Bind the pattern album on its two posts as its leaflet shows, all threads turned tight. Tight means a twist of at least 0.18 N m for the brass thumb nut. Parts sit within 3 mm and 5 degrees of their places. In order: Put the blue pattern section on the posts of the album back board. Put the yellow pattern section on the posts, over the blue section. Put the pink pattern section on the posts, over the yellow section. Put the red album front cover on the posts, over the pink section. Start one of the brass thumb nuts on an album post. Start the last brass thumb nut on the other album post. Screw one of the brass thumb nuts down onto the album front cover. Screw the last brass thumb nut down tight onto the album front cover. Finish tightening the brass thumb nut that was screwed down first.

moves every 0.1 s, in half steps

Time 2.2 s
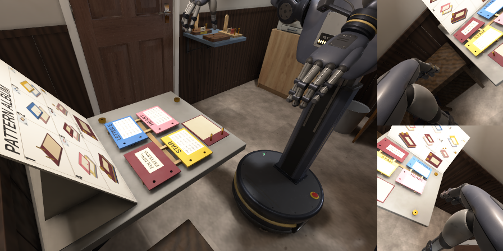C538 R516536449500600500415500447096t515488623i521606624m504606625r487607622l472604602e565474537 L575550356500600500585500553096t515512623i521394624m504394625r487393622l472396602e651524314

hold
B505500500
B517500498
B532500497
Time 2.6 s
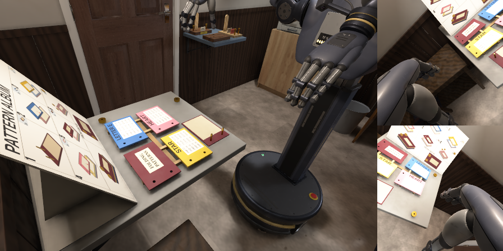C538 R515535448500600500415499447096t515488623i521606624m504606625r487607622l472604602e563474535 L573549355499600500585501553096t515512623i521394624m504394625r487393622l472396602e648524312

B545500495
B552500494
B553500494
B549500495
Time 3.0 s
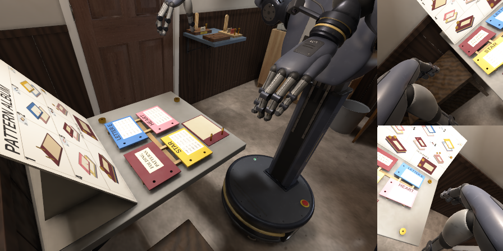C538 R495536438500600500414500448096t515488623i521606624m504606625r487607622l472604602e546474526 L552550344500600500586500552096t515512623i521394624m504394625r487393622l472396602e628524301

B539500496
B524500497
hold
hold
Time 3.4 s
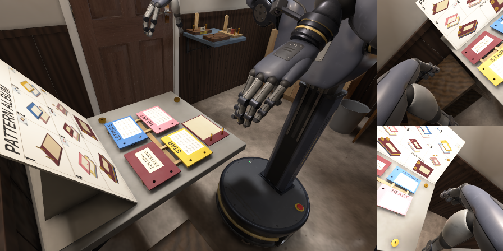C538 R485537434501600500414501449096t515488623i521606624m504606625r487607622l472604602e537474521 L541550339500600500586499551096t515512623i521394624m504394625r487393622l472396602e617524295

hold
hold
hold
hold
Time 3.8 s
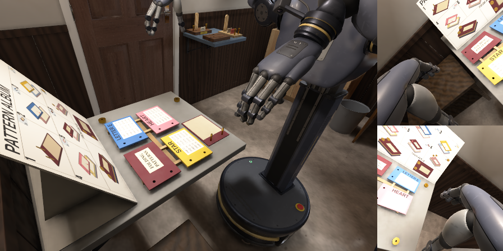C538 R486536434500600500414500449096t515488623i521606624m504606625r487607622l472604602e537474521 L542550340500600500586500551096t515512623i521394624m504394625r487393622l472396602e617524295

hold
hold
hold
hold
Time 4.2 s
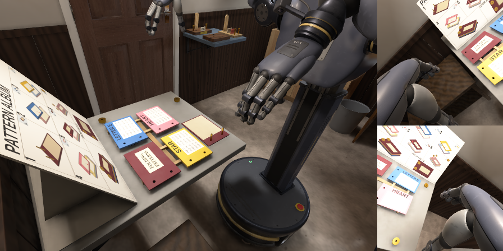C538 R486536434500600500414500449096t515488623i521606624m504606625r487607622l472604602e537474521 L543550340500600500586500551096t515512623i521394624m504394625r487393622l472396602e618524295

hold
Lr500504501
Li501500500m501500500r500524499l501512505
Li502500500m502500500r501558481l504543504
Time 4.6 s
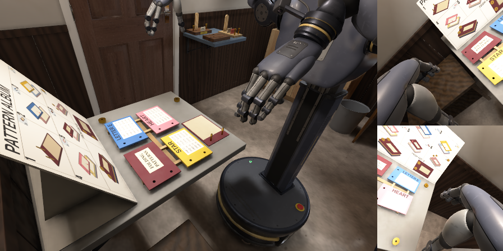C538 R486536434500600500414500449096t515488623i521606624m504606625r487607622l472604602e537474521 L542550340500600500586500551096t515512623i522395624m505394625r487410622l473403606e618524295

Li502500500r502559455l507563480
Lr503538450l506550456
Lr501510465l503522458
Lr501501486l500502476
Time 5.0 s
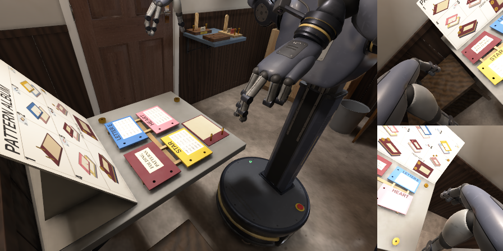C538 R486536434500600500414500449096t515488623i521606624m504606625r487607622l472604602e537474521 L542550340500600500586500551096t515512623i523394624m506394625r490460572l479463569e618524295

Lr500500495l500499494
Ri500501500 Ll501500498
Rt500496498i500506497m500503498r500501500 Ll501500498
Rt499488494i500515492m500510494r500506497l500503498 Lr500500499
Rt499481489i500520487m500518488r500510494l500507495
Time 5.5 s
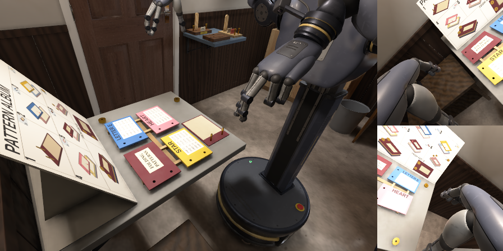C538 R486536434500600500414500449096t515484621i521609623m504610623r487608621l472605602e537474521 L542550340500600500586500551096t515512623i523394624m506394625r490460567l479462561e618524295

Rt501480485i500520485m500518487r500519487l498515488 Ll500499499
Rt499488490m500511491r500514489l498516486
Rt501495494i500506493m500508493
Rt500498497r500507494
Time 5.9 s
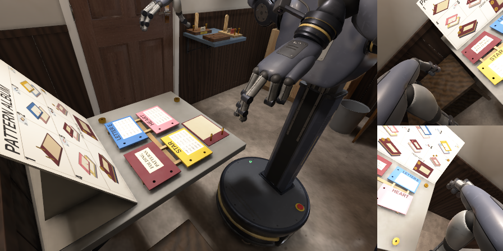C538 R486536434500600500414500449096t514465608i521629608m504628610r487625609l470621588e537474521 L542550340500600500586500551096t515512623i523394624m506394625r490460566l479461560e618524295

Rm500503498l499504495
Rt500499499
R496498505500502500500
R488496516498504501500
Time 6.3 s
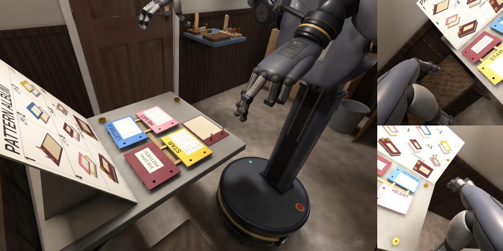C538 R486536434500600500414500450096t515464606i521629607m504631608r487631605l469624585e537474521 L542550340500600500586500551096t515512623i523394624m506394625r490460566l479461560e618524295

R479496528494508501500
R469494539492514502500
R461496553489518501500e515530535
R455500563487520500500e517542543
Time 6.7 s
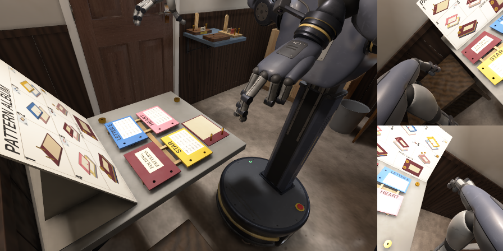C538 R479535443499600494409497458096t515464606i521629607m504631608r487631605l469624585e539480527 L542550340500600500586500551096t515512623i523394624m506394625r490460566l479461560e618524295

R451506570485520501500e514556547
R450518572484522500500e511566546
R452530571484522495500
R454546566483520493500
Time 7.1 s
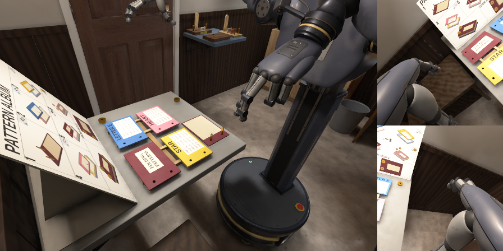C538 R468538457498598482404494474096t515464606i521629607m504631608r487631605l469624585e542494537 L542550340500600500586500551096t515512623i523394624m506394625r490460566l479461560e618524295

R458560552483518493500e496598527
R461574533484514491500e488602516
R465584507484510488500e473604501
R471590479486504487500e465608485
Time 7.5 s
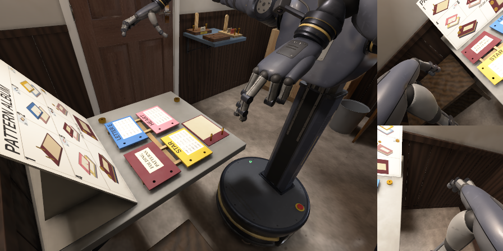C538 R461551465502595470401497484096t515464606i521629607m504631608r487631605l469624585e539516541 L542550340500600500586500551096t515512623i523394624m506394625r490460566l479461560e618524295

R475592450489498488500e454602466
R480588422493492490500e448592451
R488576397496488493500e443578437
R495568382499484494500e439562426
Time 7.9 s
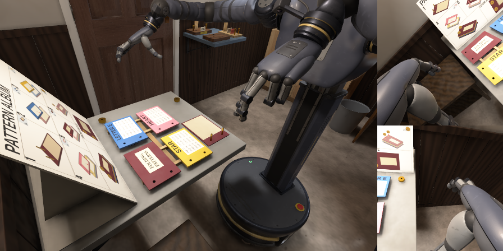C538 R456573448513592463402506480096t515464606i521629607m504631608r487631605l469624585e528537530 L542550340500600500586500551096t515512623i523394624m506394625r490460566l479461560e618524295

R500552370503480496500e436542416
R506538365507476501500e440532410
R512524366510476506500e442516406
R516512373512476509500e449500409
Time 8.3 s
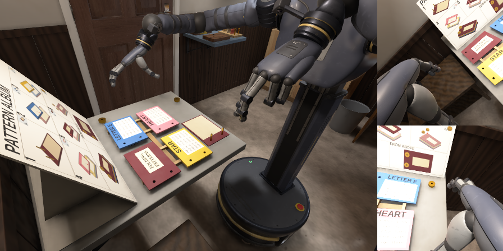C538 R457582419519594470407507464096t515464606i521629607m504631608r487631605l469624585e515544511 L542550340500600500586500551096t515512623i523394624m506394625r490460566l479461560e617524295

R517502384514476513500e455488413
R516496396513478516500e462482418
R515490410513482516500e471480425
R512488425512484514500e477480433
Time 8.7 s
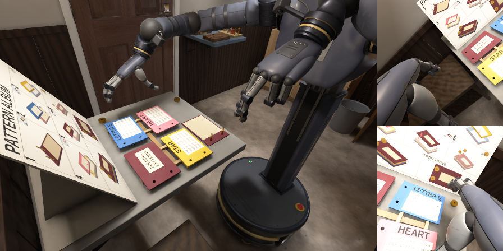C538 R460582397513598483414503449096t515464606i521629607m504631608r487631605l469624585e506541492 L542550339500600500586500551096t515512623i523394624m506394625r490460566l479461560e617524295

R511488440509486513500e482478446
R509490454508490511500e488478461
R506490469507492508500e492486468
R504494482503496505500e497492486
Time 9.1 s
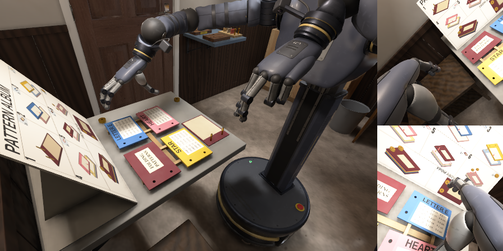C538 R462579386506599491419500442096t515464606i521629607m504631608r487631605l469624585e503537482 L542550339500600500586500551096t515512623i523394624m506394625r490460566l479461560e617524295

R501498493502498504500
R500500500
hold
hold
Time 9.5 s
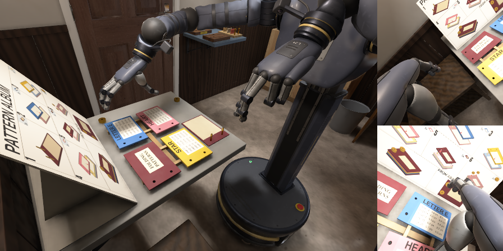C538 R462579386505600492419499441096t515464606i521629607m504631608r487631605l469624585e503536481 L542550340500600500586500551096t515512623i523394624m506394625r490460566l479461560e617524295

R493514495t500502502i500498502m500497502r500497502l501497503 L513500491t500498501i501504501m500502500
R483532486t500509508i500489509m500489509r500489509l502490510 L525500480t500490501i501514501m500511500
R477550478t500512510i500489510m500488510r500488510l502489511 L540500465t500489501i500514501m500512500
R471558475497500499500t500511508i500489509m500488509r500488509l501488510 L552500454t500486501i500511500m500512500
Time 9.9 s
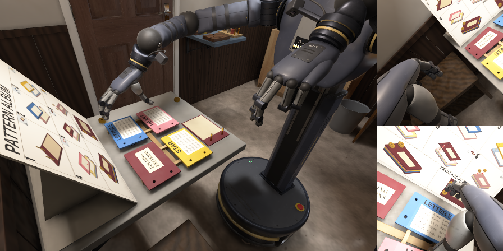C538 R458587382505600492419499441096t515473614i521620616m504620617r487620613l472612597e503539478 L549550334500600500586500551081t515502624i524408626m506405625r490460566l479461560e625525293

R474550478t500508505i500488508m500488508r500488508l500495504 L557500451t500488500i500511500m500512500
R481536485i500493504m500490506r500495503l500495503 L554498453t500488500i500511500m500512500
R490518494t500504502i500493504m500495503r500495503 L543498466t500488500i500511500m500512500
R497506499t500504502i500496502m500497501r500496502 L529500478t500489500i500512500m500512500
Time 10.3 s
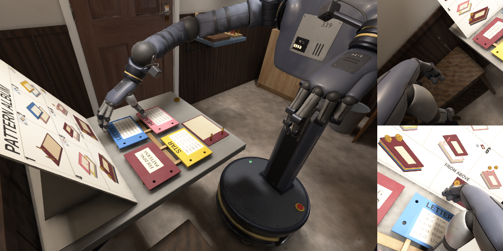C538 R455594379506599491419499441096t515480619i521610622m504610623r487612619l472606601e504543472 L559550325500600500586500551052t515487625i524421626m506419625r490460566l479461560e643525292

Rt500506504i500497502m500499501 L512500489t500490500i500505500m500511500
Rt500503500i500495501m500496501 L503500496t500492500i500505500m500505500
Rt500499499i500499500m500499500 Lt500498500m500504500
Rt500502501 Lt500501500i500501500m501500500
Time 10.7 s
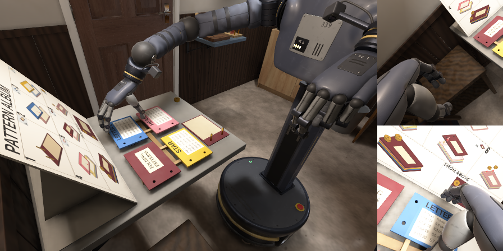C538 R454594379505599491419499441096t515483620i521606623m504607624r487609620l472606601e504543473 L560550324500600500586500551037t515480625i524428626m506428625r490460566l479461560e646524292

R500502500 Lt500495499i500504499m500504499r500499499l500500499
R501512497501502502500i500501500m500501500 Lt500497499i500502499m500501499r500499500l501500500
R500526496 Lt500491498i499505499m500504499r500500498l500500499
R501534497 Lt500501501i500499501m500499501r500500501l500500501
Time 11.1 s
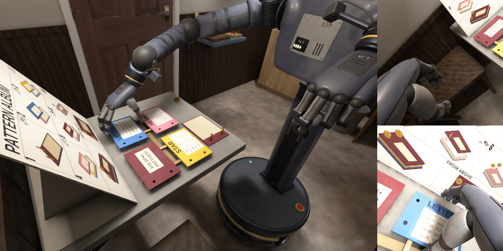C538 R454598379505599491419499442096t515486622i521608623m504608624r487609620l472606601e504544472 L560550324500600500586500551028t515474623i523432625m506430624r490460565l479461559e646525292

R502534499502500499500 Lt500502501i500498501
R502526499 Lr500500501
R502516499
R500510500
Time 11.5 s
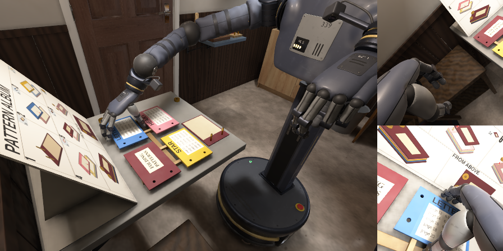C538 R455603379505600492419499442096t515486622i521608623m504609624r487609620l472606601e505547470 L560550324500600500586500551033t515477625i524429626m506429626r490460566l479461560e646524292

hold
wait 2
Rt502509502i500492502m500492501r500494501
Rt503516503
Rt503516503i500494502m500493501r500494501
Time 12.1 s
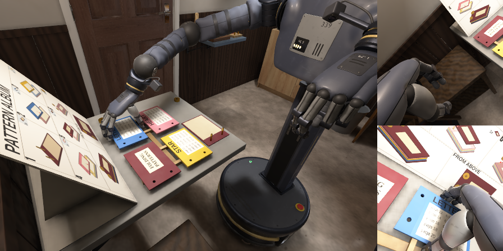C538 R455603379505600492419499442094t516493624i521602624m504603625r488604621l472606601e505547470 L560550324500600500586500551034t515477625i524429626m506429626r490460566l479461560e646525292

Rt503519502i500496501r500496500
Rt502521501i500496501m500494501
Rt502522501i501495502m500493501r500495501
Ri501495502m500492501r500493501
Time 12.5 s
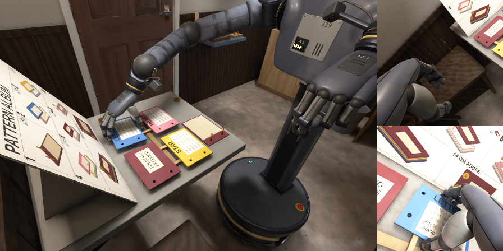C538 R454603379505600492419499442091t520498625i521605624m504604625r487603621l472606601e505547470 L560550324500600500586500551034t515477625i524429626m506429626r490460566l479461560e646525292

Rm501491501r500492502
Ri501491503r501491501
hold
hold
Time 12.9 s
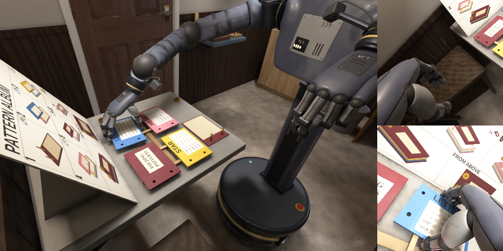C538 R454603379505600491419499442092t522498625i521605624m504603625r487602621l472606601e505547470 L560550324500600500586500551034t515477625i524429626m506429626r490460566l479461560e646524292

R500488500
R504474503e495482507
R520460503
R540456506
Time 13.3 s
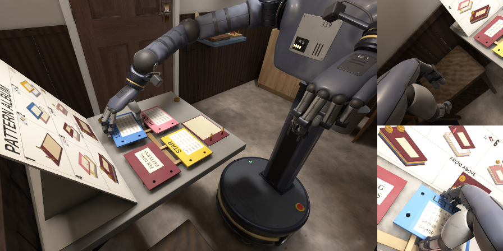C538 R456598379505600492419499442091t522497625i522605625m504603625r488601621l472606601e504544472 L560550324500600500586500551034t515477625i524429626m506429626r490460566l479461560e646524292

R567472511500498500500
R586490515500494500500
R595502517499492498500
R595504517499492498500e506504536
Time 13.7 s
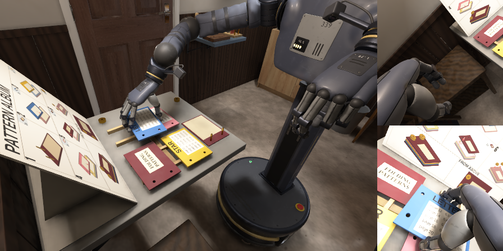C538 R473595382505599491421499439091t522497625i522605625m504603625r488601621l472606601e505545481 L560550324500600500586500551034t515477625i524429626m506429626r490460566l479461560e646524292

R597504516500494500500e505502531
R597502516500494500500
R597502516501492497500
R595502517501492497500
